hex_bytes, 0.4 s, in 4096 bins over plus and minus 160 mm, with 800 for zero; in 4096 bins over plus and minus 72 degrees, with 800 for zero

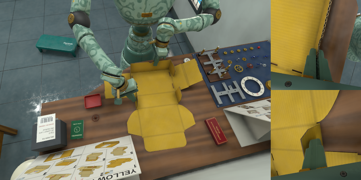R 8 702 292, 43 89 -13, -90 40 -20, 0. L 127 699 508, -11 97 -24, -13 22 97, 3. Base. Camera 757, 2 90 44, 100 -2 0

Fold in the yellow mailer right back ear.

7BB684A25800800800FF580E8028008007F6805FFF800800800
